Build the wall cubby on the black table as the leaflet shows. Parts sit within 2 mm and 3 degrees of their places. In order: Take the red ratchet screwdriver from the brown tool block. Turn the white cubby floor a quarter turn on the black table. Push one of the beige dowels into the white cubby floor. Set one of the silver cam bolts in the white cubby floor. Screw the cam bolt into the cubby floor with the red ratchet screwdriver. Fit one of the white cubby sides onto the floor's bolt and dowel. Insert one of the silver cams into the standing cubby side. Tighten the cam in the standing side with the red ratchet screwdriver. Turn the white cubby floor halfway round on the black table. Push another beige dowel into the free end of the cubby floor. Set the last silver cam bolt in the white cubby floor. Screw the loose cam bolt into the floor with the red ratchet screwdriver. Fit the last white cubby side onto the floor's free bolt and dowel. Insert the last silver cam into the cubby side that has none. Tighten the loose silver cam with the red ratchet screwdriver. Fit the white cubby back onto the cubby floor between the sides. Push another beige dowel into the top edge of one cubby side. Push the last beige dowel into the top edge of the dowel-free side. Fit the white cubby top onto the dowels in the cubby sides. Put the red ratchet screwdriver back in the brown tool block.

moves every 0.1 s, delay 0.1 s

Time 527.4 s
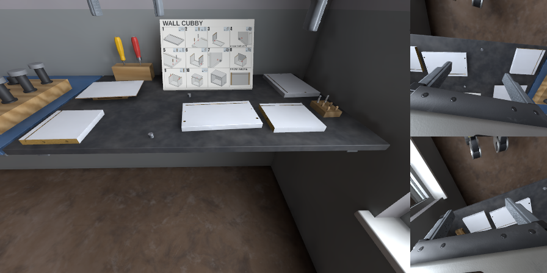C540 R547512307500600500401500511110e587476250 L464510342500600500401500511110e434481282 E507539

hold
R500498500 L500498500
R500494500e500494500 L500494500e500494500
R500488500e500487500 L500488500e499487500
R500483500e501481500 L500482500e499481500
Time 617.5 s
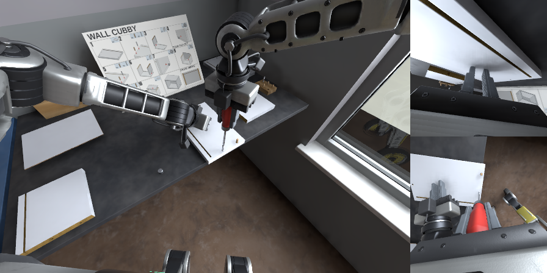C551 R515588328502600502580500440027e574509297 L497619360529575559410500544016e424539307 E505550

R499512501499532502500
R499512500499543502500e494496500
R499512501499538502500
R499512501499527502500
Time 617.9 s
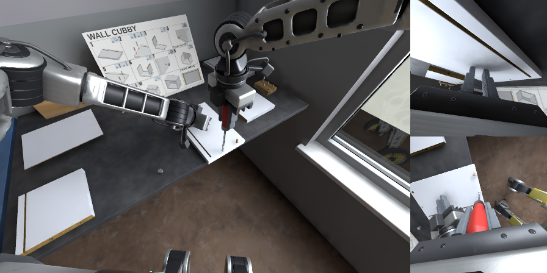C551 R515588328503600501548500412027e572507296 L497619360529575559410500544016e424539307 E505550

R499512501500520502500
R499512501500519502500
R499512501500519502500
R500512502499518502500
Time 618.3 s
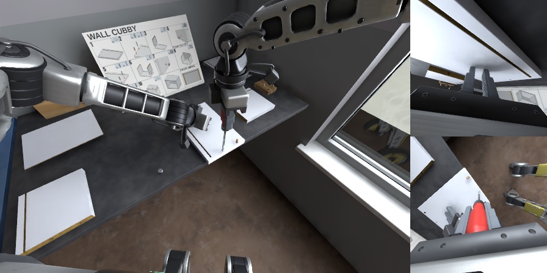C551 R514588328503600501521500402027e571505296 L497619360529575559410500544016e424539307 E505550

R500512502499512502500
hold
R499512501500502501500
hold
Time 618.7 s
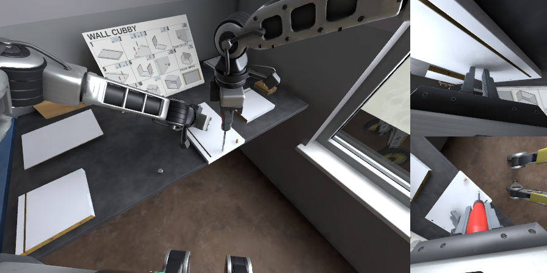C551 R514588328503600500502500400027e570505296 L497619360529575559410500544016e424539307 E505550

hold
hold
R500512502499477501500
R501512502499454501500
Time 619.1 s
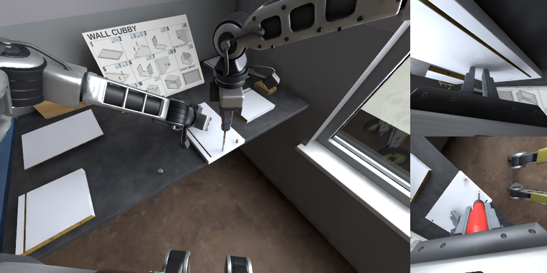C551 R514588328503600500502500400027e570505296 L497619360529575559410500544016e424539307 E505550

R501512502500442501500
R501512502500441501500
R501512502500441501500
R501512503500441501500
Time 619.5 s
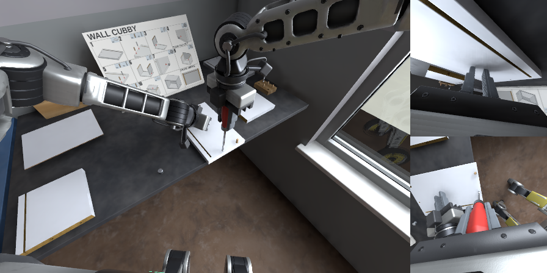C551 R514588328502600501569499428027e573509297 L497619360529575559410500544016e424539307 E505550

R501512503500440501500e507512502
R500512503500440501500e505511502
R500512503501440501500
R500512503501441501500
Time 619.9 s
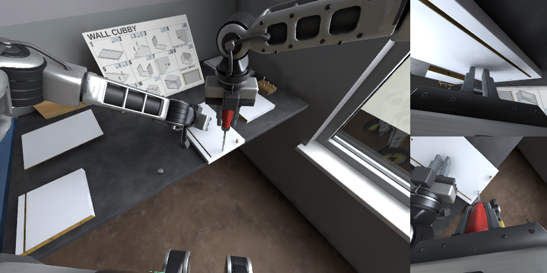C551 R514588328501600501600499505027e576512297 L497619360529575559410500544016e424539307 E505550

R500512503501441501500
R500512503501441501500
R500512503500440502500
R500512503500444502500e505511501
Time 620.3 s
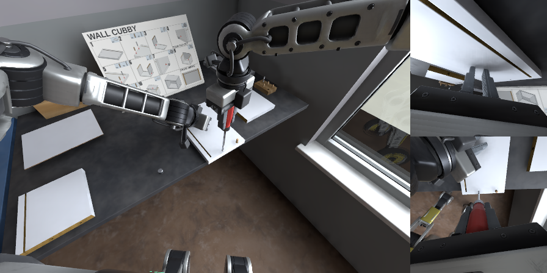C551 R514588328500600501562499578027e578516298 L497619360529575559410500544016e424539307 E505550

R500512503500464502500
R499512503501486501500
hold
hold
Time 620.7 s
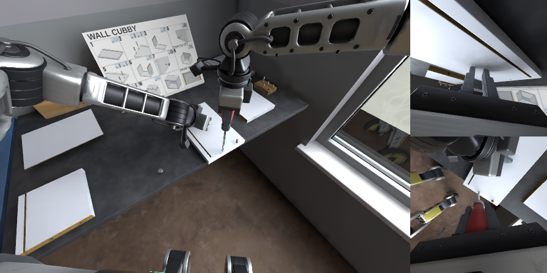C551 R514588328499600500514500599027e578518298 L497619360529575559410500544016e424539307 E505550

R500512503501516501500
R500512503501533501500
R500512503501540501500
R500512503501542501500
